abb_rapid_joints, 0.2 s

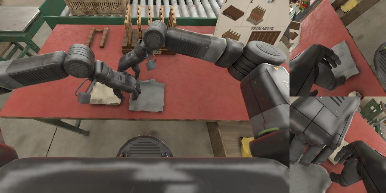R joints 85 21 -83 97 92 -60 -19, 425 69 887, 0 -1 -100, -2 100 -1, 30, tips 15 24 124, 21 69 126, 4 69 125, -12 70 121, -27 72 109. L joints 81 52 -82 131 89 -57 -12, 318 71 887, 0 -1 -100, -3 100 -1, 30, tips 15 -24 124, 21 -69 125, 4 -70 125, -13 -70 121, -28 -72 109. Torso joints 240. Base. Head 0 57. Camera 104 2 1308, 46 0 -89, 0 -100 0
T_ROB_R: MoveAbsJ [84.6,20.9,-82.7,97.1,91.5,-59.6,-18.8], vmax, fine, tool0;
T_ROB_R: g_MoveTo 29.9;
T_ROB_R: Set_thumb [15.3,24.3,124.5];
T_ROB_R: Set_index [21.0,68.9,125.6];
T_ROB_R: Set_middle [4.1,69.4,125.5];
T_ROB_R: Set_ring [-12.1,70.0,121.4];
T_ROB_R: Set_little [-27.1,71.8,109.0];
T_ROB_L: MoveAbsJ [81.1,51.8,-81.7,130.9,89.1,-56.7,-12.3], vmax, fine, tool0;
T_ROB_L: g_MoveTo 30.1;
T_ROB_L: Set_thumb [15.4,-24.3,124.3];
T_ROB_L: Set_index [20.7,-69.2,125.2];
T_ROB_L: Set_middle [3.9,-69.6,125.1];
T_ROB_L: Set_ring [-12.7,-69.8,121.3];
T_ROB_L: Set_little [-28.1,-72.0,109.2];
Set_torso [240.0];
Set_base [0.0,0.0,0.0];
Set_head [0.1,57.4];

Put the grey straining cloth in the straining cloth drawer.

T_ROB_R: MoveAbsJ [84.6,20.9,-82.7,97.2,91.5,-59.6,-18.7], vmax, fine, tool0;
T_ROB_R: g_MoveTo 29.8;
T_ROB_R: Set_thumb [15.4,23.9,124.5];
T_ROB_R: Set_index [21.0,68.4,125.4];
T_ROB_R: Set_middle [4.2,69.8,125.6];
T_ROB_R: Set_ring [-12.2,69.9,121.4];
T_ROB_R: Set_little [-27.2,71.5,109.0];
T_ROB_L: Set_thumb [15.5,-24.0,124.3];
T_ROB_L: Set_index [21.1,-69.1,125.0];
T_ROB_L: Set_middle [3.9,-69.8,125.2];
T_ROB_L: Set_ring [-12.8,-69.8,121.3];
T_ROB_L: Set_little [-27.9,-71.8,109.1];
Set_base [-0.1,0.1,0.1];
Set_head [0.2,57.3];
